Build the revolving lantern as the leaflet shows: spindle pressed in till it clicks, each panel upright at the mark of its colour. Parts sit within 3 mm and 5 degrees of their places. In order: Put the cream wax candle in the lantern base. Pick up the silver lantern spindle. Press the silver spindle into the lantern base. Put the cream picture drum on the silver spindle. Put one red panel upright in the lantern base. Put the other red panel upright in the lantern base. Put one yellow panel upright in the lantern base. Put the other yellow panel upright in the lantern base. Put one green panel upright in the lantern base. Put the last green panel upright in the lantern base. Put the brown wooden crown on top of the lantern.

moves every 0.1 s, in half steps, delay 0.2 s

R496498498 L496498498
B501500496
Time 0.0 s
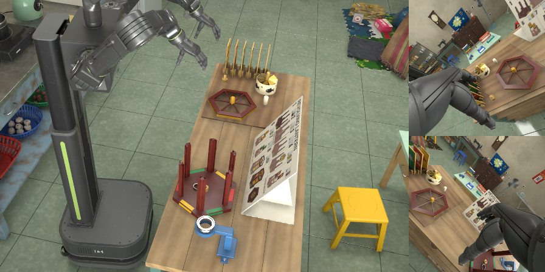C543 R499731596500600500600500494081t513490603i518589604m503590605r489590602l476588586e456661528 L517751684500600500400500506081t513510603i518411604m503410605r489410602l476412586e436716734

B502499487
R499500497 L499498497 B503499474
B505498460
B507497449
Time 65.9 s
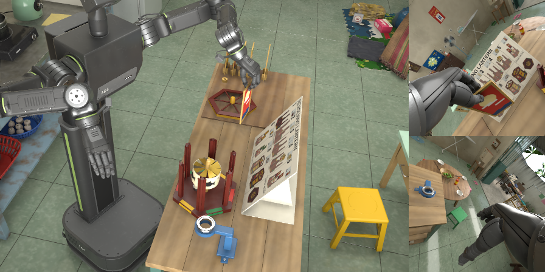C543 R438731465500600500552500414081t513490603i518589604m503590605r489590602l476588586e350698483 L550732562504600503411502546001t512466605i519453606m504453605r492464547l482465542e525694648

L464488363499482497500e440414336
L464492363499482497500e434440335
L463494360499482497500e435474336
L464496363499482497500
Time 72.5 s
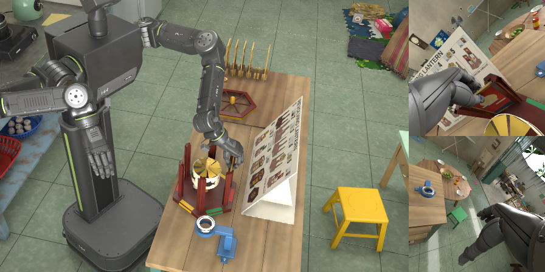C543 R438731465500600501552501414081t513490603i518589604m503590605r489590602l476588586e350698483 L537777509503600501401502517003t512468605i520453605m505452605r492464547l482465542e515703584

L510436544500506500500t500506500i500495500m500494500r500501501l500500501
L520438581500510500500t500507500i500495500m500494500r500502503
L529454615500514500500i500496500m500497500r500501505l500501503e547448616
L534474636499516502500r500501504l501503504e546458631
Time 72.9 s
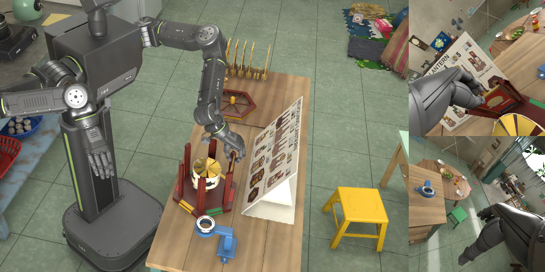C543 R438731465500600501552501414081t513490603i518589604m503590605r489590602l476588586e350698483 L538768514503600500402503519014t512473605i520447605m505446605r492465548l482465543e518697591

L534490645501518503500l501501505e542470642
L533498647501518503500r500500502
L530500648501518503500r500500502l500500502e532512660
L530500648501518503500l500500502e526538672
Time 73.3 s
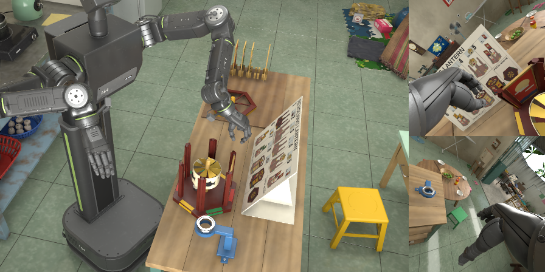C543 R438731465500600501552501414081t513490603i518589604m503590605r489590602l476588586e350698483 L544765536503600499404503529018t512476605i520445605m505445605r492466553l482467548e525691613

L529500649502520501500r500500502e512552677
L529500649502520501500e496564677
L529500649502518501500e477566678
L527500648502518501500e460572673
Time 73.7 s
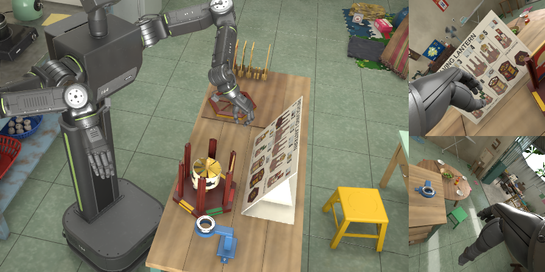C543 R438731465500600501552501414081t513490603i518589604m503590605r489590602l476588586e350698483 L549764560502600499408502539018t512476605i520445605m505445605r492466555l482467550e527697642

L526500647502518501500e443576662
L523500648502518501500e426572651
L523500648500518500500
L518500648500518500500
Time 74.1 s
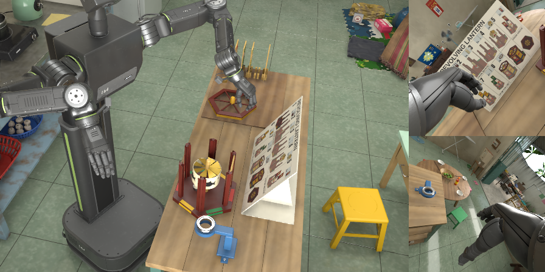C543 R438731465500600501552501414081t513490603i518589604m503590605r489590602l476588586e350698483 L553764581502600500412502547018t512476605i520445605m505445605r492466555l482467550e522706664

L517500647500516500500
L515500646502512501500
L514500648502504501500
L512500647502496501500
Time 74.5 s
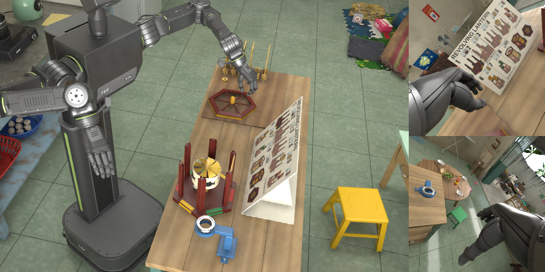C543 R438731465500600501552501414081t513490603i518589604m503590605r489590602l476588586e350698483 L556764605502600499417502556018t512476605i520445605m505445605r492466555l482467550e506719685

L509498648502490501500
L508498647502486501500e413546535
L507498649502484501500e417542528
L505500648502484501500e425536521
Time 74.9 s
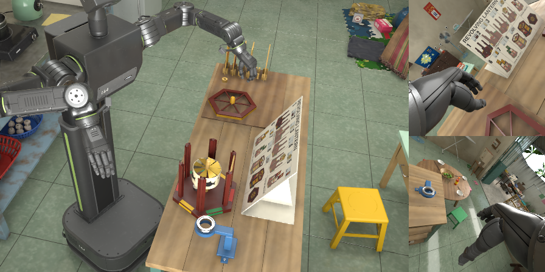C543 R438731465500600501552501414081t513490603i518589604m503590605r489590602l476588586e350698483 L558764629501600499416502554018t512476605i520445605m505445605r492466555l482467550e490730696

L502500649502484501500e432528516
L502498649502484501500
L500498649502482501500e444498516
L498498648502482501500
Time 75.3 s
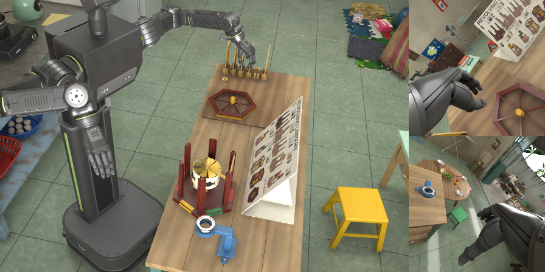C543 R438731465500600501552501414081t513490603i518589604m503590605r489590602l476588586e350698483 L559764656501600499411501546018t512476605i520445605m505445605r492466555l482467550e474737701

L498498648502482501500
L496496648502484501500
L496498648502484501500
L494498647502484501500e480478508
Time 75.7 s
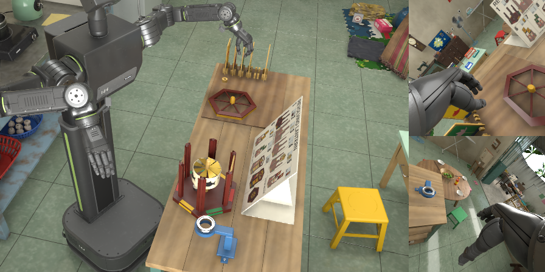C543 R438731465500600501552500414081t513490603i518589604m503590605r489590602l476588586e350698483 L559764677500600499407501538018t512476605i520445605m505445605r492466555l482467550e467737702

L493498648502482501500
L493498646503482499500
L494500626503484499500
L496504602503488499500
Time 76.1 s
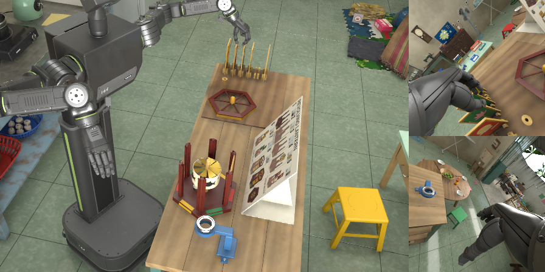C543 R438731465500600500552500414081t513490603i518589604m503590605r489590602l476588586e350698483 L557764705500600499404500528018t512476605i520445605m505445605r492466555l482467550e464734704

L498510567502492501500
L500514538
L500512516
L499508506
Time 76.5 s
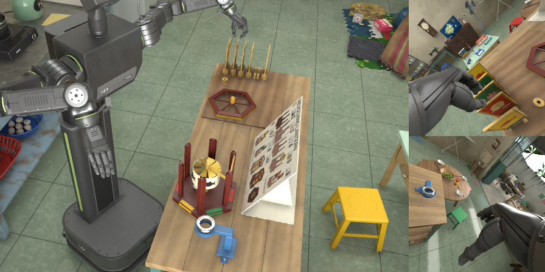C543 R438730466500600500552500414081t513490603i518589604m503590605r489590602l476588586e350698483 L557766718500600499403500523018t512476605i520445605m505445605r492466555l482467550e465733704

hold
hold
hold
hold
hold
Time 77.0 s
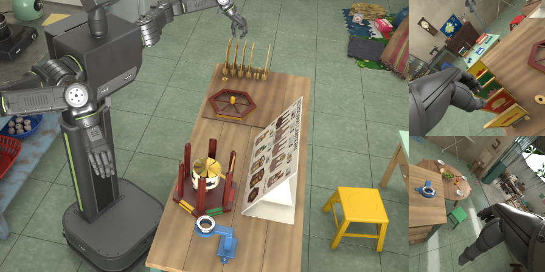C543 R438731466500600500552500414081t513490603i518589604m503590605r489590602l476588586e350698483 L557767719500600500403500523018t512476605i520445605m505445605r492466555l482467550e466733703

L499498497
L498498495
hold
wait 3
L497510496
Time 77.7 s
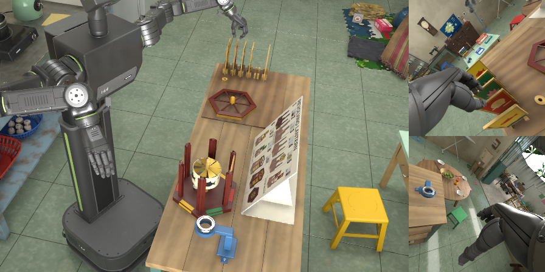C543 R438731466500600500552500414081t513490603i518589604m503590605r489590602l476588586e350698483 L557767719500600500403500523018t512476605i520445605m505445605r492466555l482467550e465733703

L498522495500498500500
L498542495
L497556496
L497556496
L496544498
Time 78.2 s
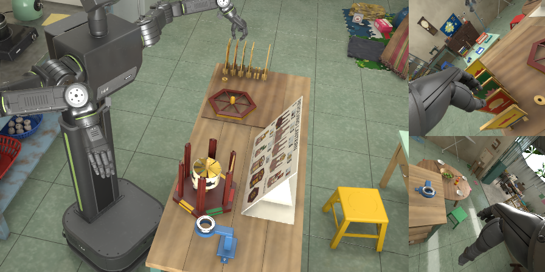C543 R438731465500600500552500414081t513490603i518589604m503590605r489590602l476588586e350698483 L557771718500600500402500522018t512476605i520445605m505445605r492466555l482467550e465735703

L498528499
L498516499
hold
hold
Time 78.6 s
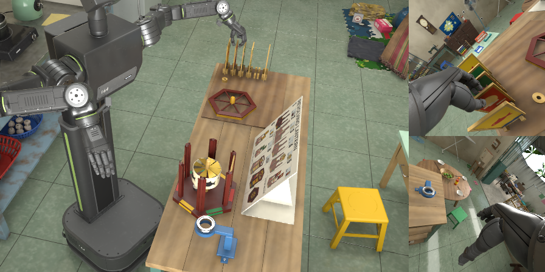C543 R438730466500600500552500414081t513490603i518589604m503590605r489590602l476588586e350698483 L557779718500600500402500522018t512476605i520445605m505445605r492466555l482467550e464737703

hold
hold
Lt500493499i500505500m500505500
hold
Li500505500m500505500
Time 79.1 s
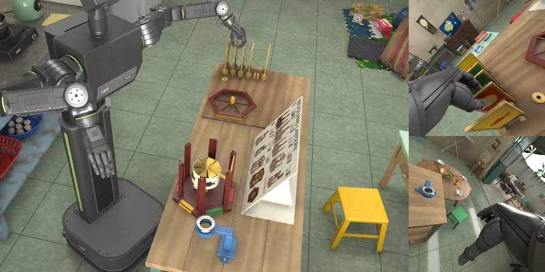C543 R438731466500600500552500414081t513490603i518589604m503590605r489590602l476588586e350698483 L557779718500600500402500522015t512475605i520446605m505447605r492466555l482467550e464737703

Lt500496500i500505500m500505500
Lt500497500i500505500m500505500
Lt500497500i500506500m500505500
Lt500499500i500504500m500501500
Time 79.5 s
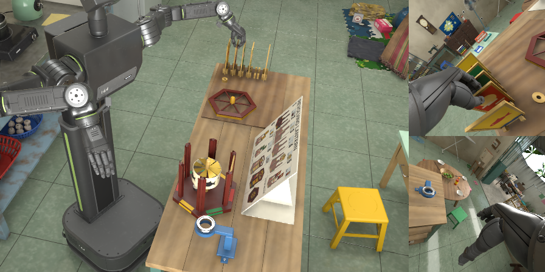C543 R438731466500600500552500414081t513490603i518589604m503590605r489590602l476588586e350698483 L557779718500600500402500522003t512469605i520453606m505453606r492466555l482467550e464737703

Lt501494498i499502499m500502499l500500499
Lt502489496i498503498m500504497r500500498l500500498
Lt502486495i498504497m500505497
L498488499t501488495i499505497r500500497l501500498
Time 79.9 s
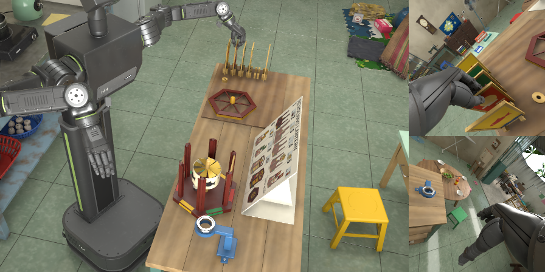C543 R438731465500600500552500414081t513490603i518589604m503590605r489590602l476588586e350698483 L557779718500600500402500522001t512468604i520454606m505454606r492466555l482467549e464737703

L498466499t501488496i499507498m499506497l501500498
L497436489r500500498e494486503
L492406473t501489496r500500498l500500498e492478507
L484394449e484470509
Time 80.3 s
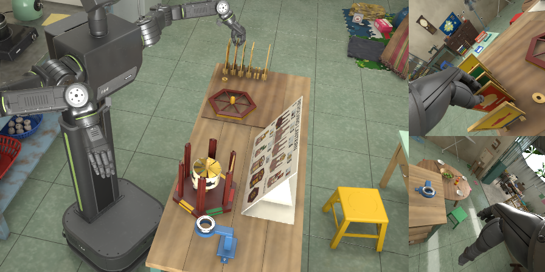C543 R438731466500600500552500414081t513490603i518589604m503590605r489590602l476588586e350698483 L557775717500600500402500522001t512467604i520454606m505454605r492466552l483467547e464736703

L480396423r500500498l500500498e473452513
L477404404e471448512
L473412393r500500498l500499498e472446510
L474422384500504500500e480446508
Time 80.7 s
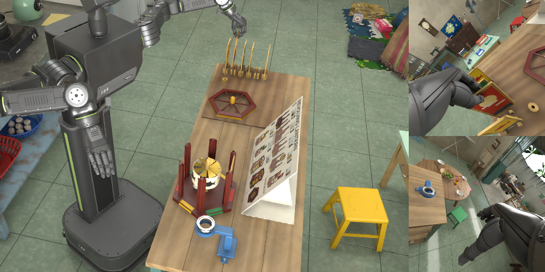C543 R438731466500600500552500414081t513490603i518589604m503590605r489590602l476588586e350698483 L554758707500600500402500522001t512467604i520454606m505454605r492466550l482467545e460730705

L477434377500510500500e488454505
L484448369500516500500r499499499l500499499e505456503
L489462363498522499500e517454502
L493474360498528499500e532466499
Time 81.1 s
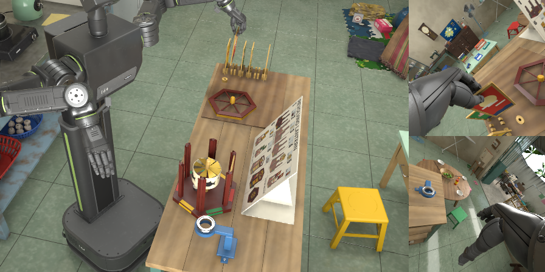C543 R438730465500600500552500414081t513490603i518589604m503590605r489590602l476588586e350698483 L551748690500600501403500524000t512467604i520454606m505454605r492466548l482466543e458723706

L496482359497532501500
L497484358498534499500r500499499
L494484358498534499500
L492484358498534499500
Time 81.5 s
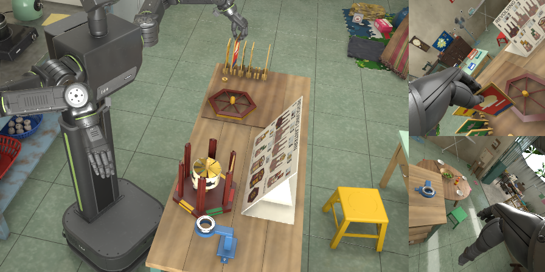C543 R438731465500600500552500414081t513490603i518589604m503590605r489590602l476588586e350698483 L551743665501600501409500541000t512467604i520454606m505454605r491465547l482465543e464717705

L489484358498534499500
L487484359501534498500e586502475
L484484360499536497500e590500467
L481482361499536497500e593500461
